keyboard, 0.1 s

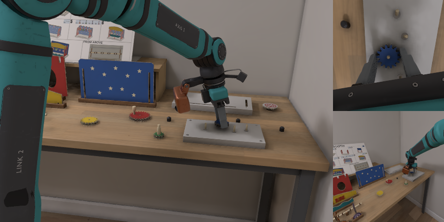R 184 387 930, 25 97 2, 9 0 -100, 45. Camera 1210, 1 36 93, 100 -2 0

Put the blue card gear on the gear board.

> f1 x8
